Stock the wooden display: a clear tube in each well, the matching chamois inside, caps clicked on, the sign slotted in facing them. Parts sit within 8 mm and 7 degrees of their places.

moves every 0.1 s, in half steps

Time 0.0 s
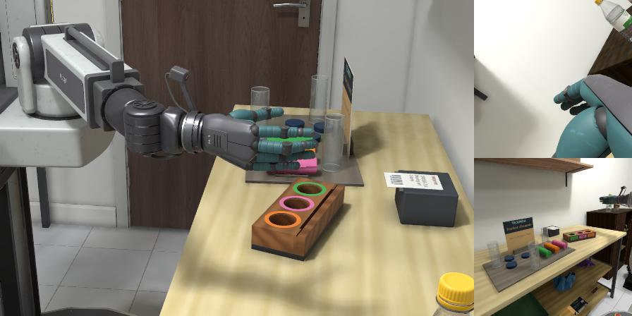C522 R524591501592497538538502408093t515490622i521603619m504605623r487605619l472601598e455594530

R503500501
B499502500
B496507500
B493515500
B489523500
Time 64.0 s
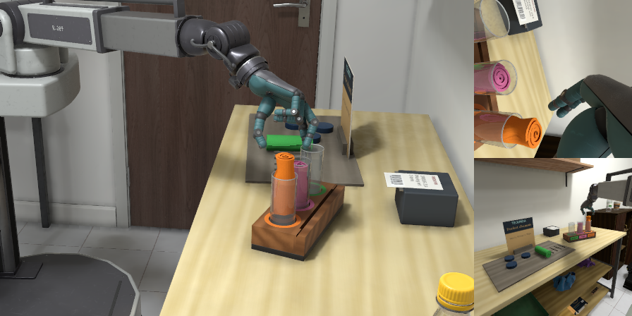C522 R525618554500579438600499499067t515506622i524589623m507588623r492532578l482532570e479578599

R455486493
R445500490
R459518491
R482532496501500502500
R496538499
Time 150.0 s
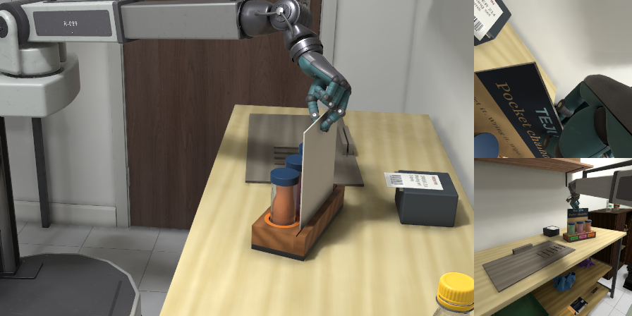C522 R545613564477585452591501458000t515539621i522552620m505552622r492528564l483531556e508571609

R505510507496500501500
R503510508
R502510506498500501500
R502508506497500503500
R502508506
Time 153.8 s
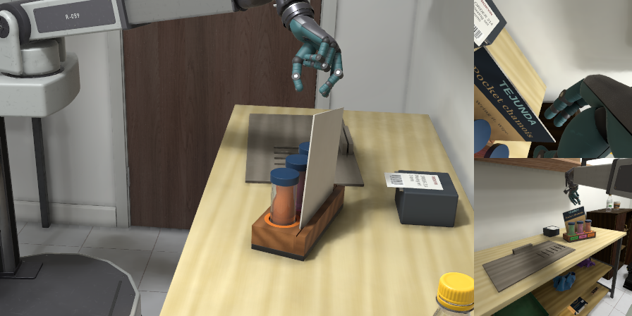C522 R542597574474580445591501458035t515522622i524572623m506572623r491532578l481532570e507559622

R566514524487498507500t500498500i500502500l501500501
R541522515491500503500t500501500i500499500
R518526504494500502500t500506499i500498500m500497499r500499499l501500500
R506518500t501515497i499493500m500493498r500499496l501499497
R502506499t500500501i500501500m501500500r500500499l500500501
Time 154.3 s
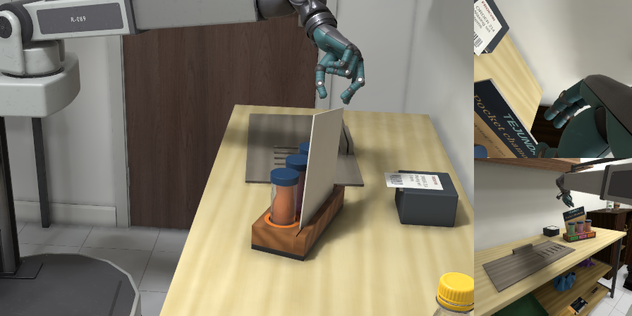C522 R551602577471574440591502459026t516528621i523570623m506569622r491531577l482532570e516565626

Ri500501500m500503501l500501501
R500500500l500501502
Rt499499500i500501500m500501500r500500501
R497512497t500505500i500497500m500496500
R493526492499500498500t500506500m500495500
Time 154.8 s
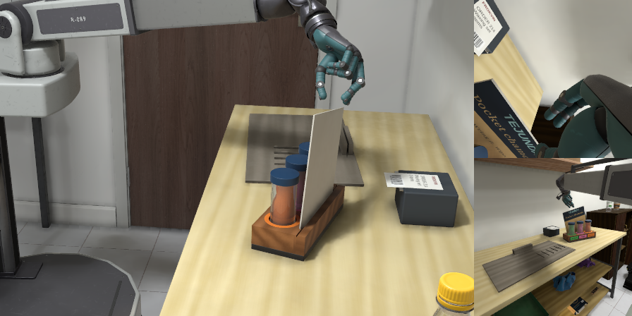C522 R551603577472574440591501459029t515526622i523571623m506570623r491532578l482532570e516565626

R491538486t500505500i500497500
R490544484t500505500i500497500m500495500
R493540486t500504500i500497500m500495500
R494534489t500504500i500496500m500495500
R497520492t500504500i500496500m500495500
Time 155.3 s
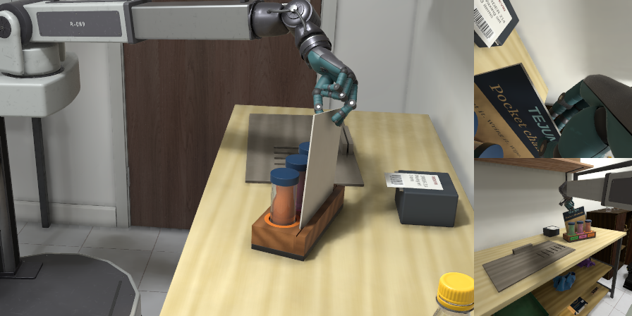C522 R549613573472575439591501459015t515534622i523566623m506562623r491532579l482532570e514575623

Rt500504500i500496500m500495500
Rt500504500i500496500m500495500
R501500502t500504500i500496499m500495500
Rt499504500i500496499m500495500
Rt499504500m500495500
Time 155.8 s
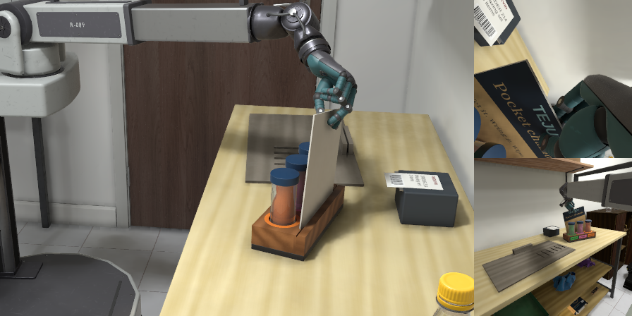C522 R548614573472575439591500459003t515539622i523559622m506555623r491532579l482532570e513575623

Rt500500499i500500501m500500499
Rm500500499
Rt500500499
Ri500497500
Ri500496499
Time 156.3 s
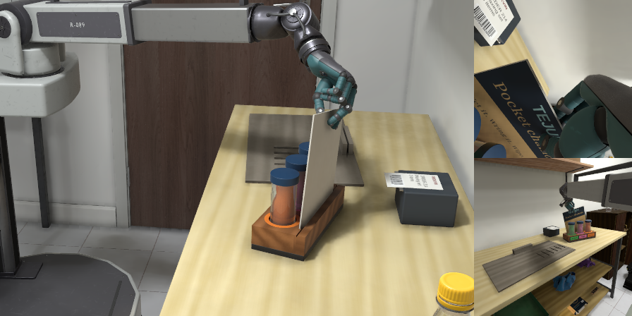C522 R548614573472575439591500459003t515538622i523558622m506555623r491532579l482532570e513575623

Ri500496499
Ri500496499
hold
Ri500497499
Rt501506498i500499500m500497499r500500499
Rt502514495i499496499m499494497r500499496l501499497
Rt503521490i498492497m499490495l502499496
Rt502519491i498491497r500499496
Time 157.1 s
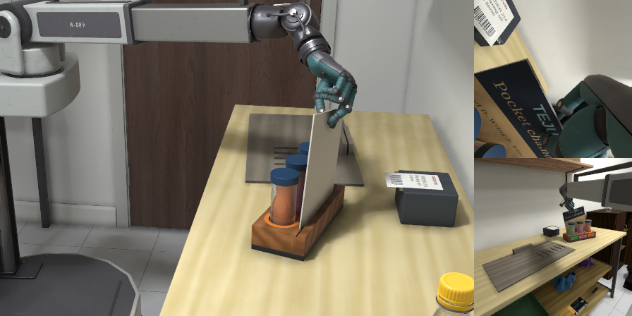C522 R548614573472575439591501459000t516541621i524554621m506554622r492531576l482531567e513575623

Rt502519491i498490496m499489495r500499496l502500496
Rr500499496l501499496
Rr500499496l501499496
Ri497491497r500499496l501499496
R502498499r500499496l501500496
R503494497503498501500r500499496
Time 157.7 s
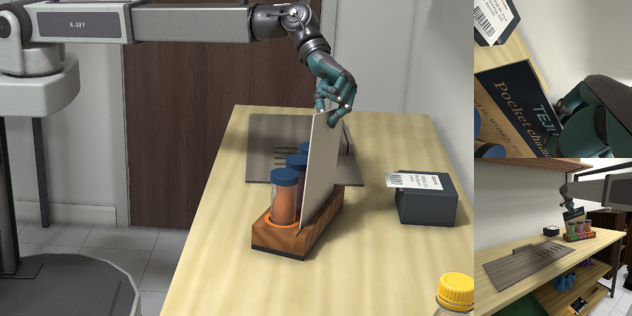C522 R549614573472575439591501459000t515541621i524553621m505553623r492529570l484530560e514575623

R502488493506498500500r500499496l500500498
R499484492508500497500r500500496l500501498
R496482489509500495500
R493484487511500494500r500500497
R493486486511500496500
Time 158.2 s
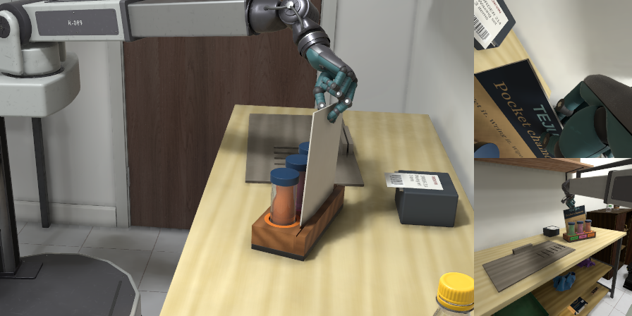C522 R548610570475580445591501460000t515541621i523553621m505553623r492529566l483531557e512570618

R495488487509500497500r500500497
R497492491
R499496496502500499500
hold
hold
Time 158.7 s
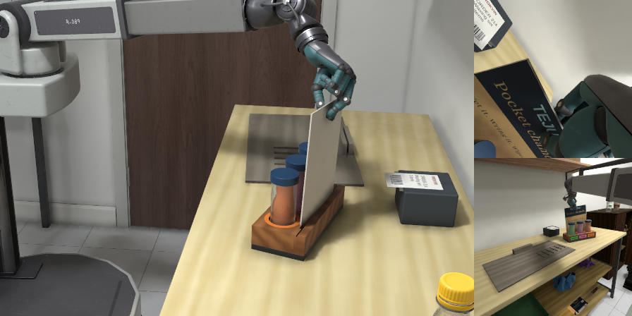C522 R547609568476582449592502460000t515541621i523553621m505553623r492529564l483531557e511568615

R500500500
R500502500502500499500
R500502500503500497500
R499504498
R499506498
R499508498502498499500
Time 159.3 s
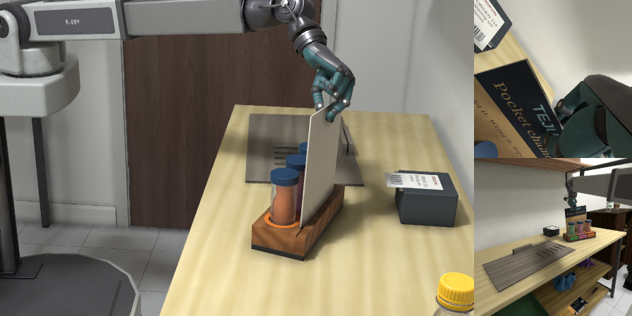C522 R547610568477583450592501460000t515541621i523553621m505553623r492529564l483531557e510568614

R499508498
R499508496502500499500t501519491
R499510496
R499510496502500499500
R499508496504500499500
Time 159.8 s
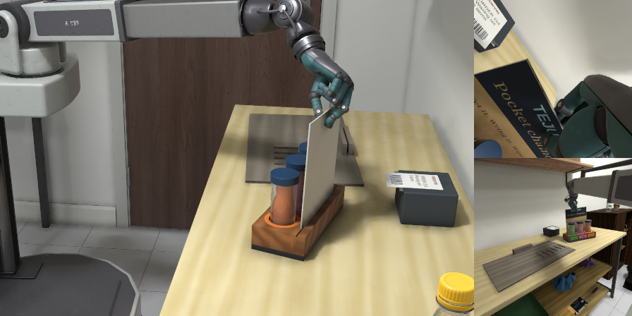C522 R546612567478584451592501460000t515541621i523553621m505553623r492529564l483531557e509570612

R498508494
R498510494504500499500
R498510494
R496510495502500499500
R496510495502500499500
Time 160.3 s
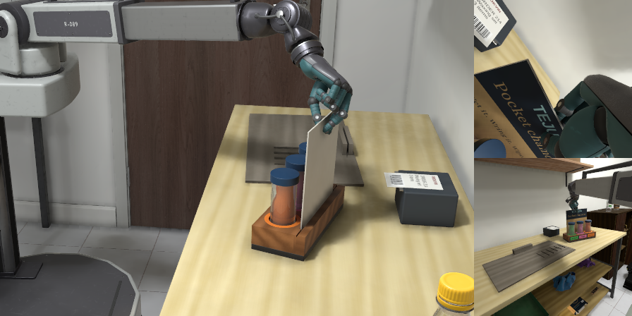C522 R546615565479586453592501460000t515541621i523553621m505553623r492529564l483531557e508572610

R498510494504500499500
R499508496
R500510500
R501510502
R501510502
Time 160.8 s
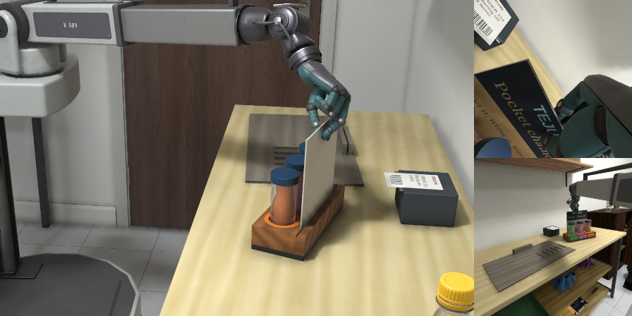C522 R545618565479587455592501460000t515541621i523553621m505553623r492529564l483531557e507574608

R500510500
R502500499
hold
hold
R500500500
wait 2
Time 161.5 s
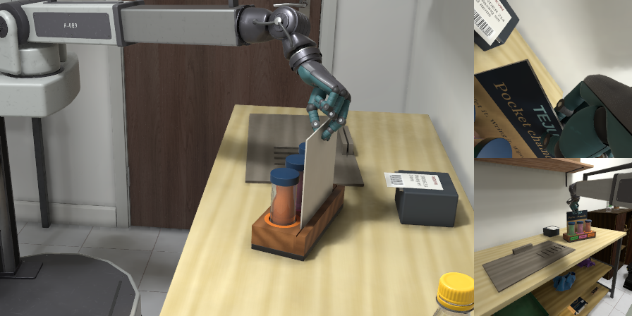C522 R545618565479587455592501460000t514540621i523553621m505553622r492529564l483531557e508574608

Rt501514494i498493498m500492496r500500499
R499500498t500505498i499498499m500497498
Rt500499500i500501500m500501500r499500500l500500499
Rr499500500l500500499
Ri500501500m500501500r500500499l500500501
Rt500499500i500501500m500501500r501500500l500500501
Rt500497500i500503501m500503500
Rt500493500i500509502m500508500r500500503l500500502
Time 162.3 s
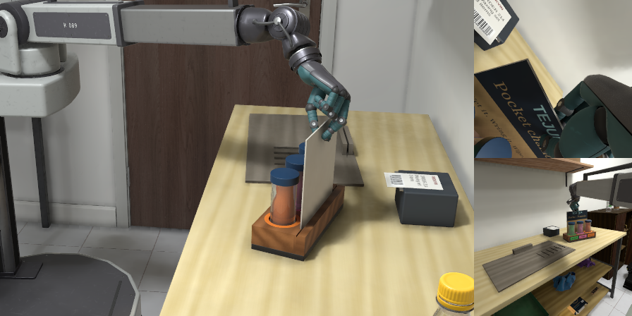C522 R545618565479587455592501460003t514537622i523555621m505556623r493529565l483531556e507574608

Rt500490500i500511502m500510500l500500508
Rt501489500i501513501m501512500r499502509l500501510
Rt501489500i500511500m501512500r499501504l500500505
Rt500489500i500511499m501512500r499502507l500500505
Rt500492500i500508499l500500505
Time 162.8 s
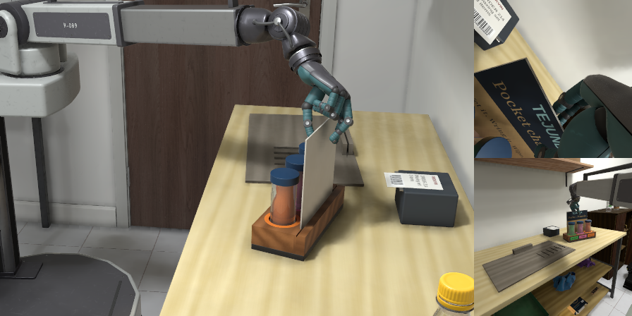C522 R545618564479587455592501460035t515522622i523573623m506573623r492530573l482531565e507574608

Rr500501503l500501506
Rm500502500r500501503l500501502
Rl500501502
hold
R501500502
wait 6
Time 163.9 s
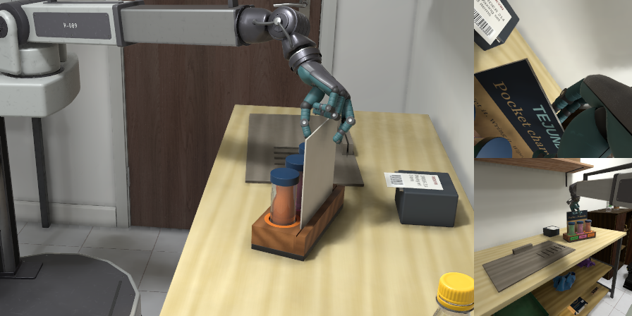C522 R545618565479587455592501460045t515517622i524577623m506578623r491532578l482532570e507574608

R500480500
R498458501
R487438507
R475430513
R460436520
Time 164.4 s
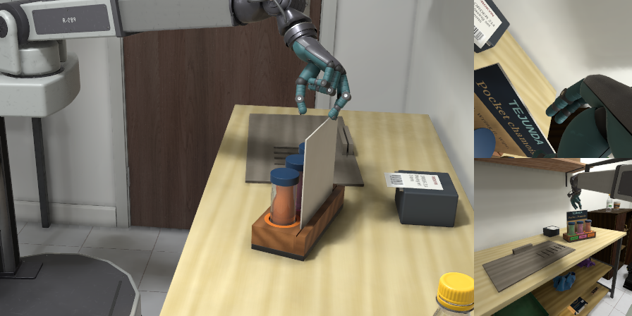C522 R541604566479587455592501460045t515517622i524577623m506578623r491532578l482532570e505564610

R453454523
R460478520
R475494513
R489502506
hold
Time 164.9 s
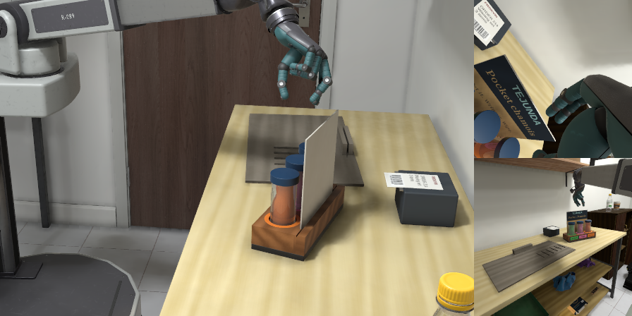C522 R534600570479587455592501460045t515517622i524577623m506578623r491532578l482532570e496559614

R502502499
hold
hold
hold
hold
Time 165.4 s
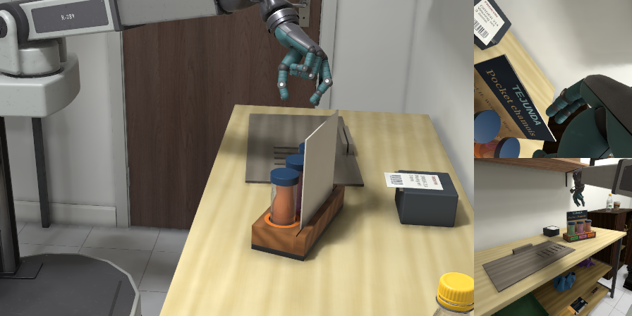C522 R534601570479587455592501460045t515517622i524577623m506578623r491532578l482532570e496559614

hold
hold
hold
hold
hold
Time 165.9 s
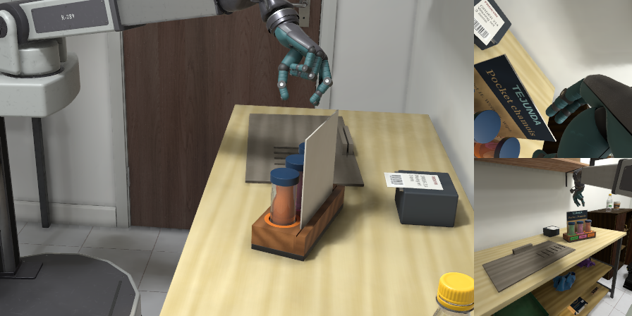C522 R534601570479587455592501460045t515517622i524577623m506578623r491532578l482532570e496559614

done
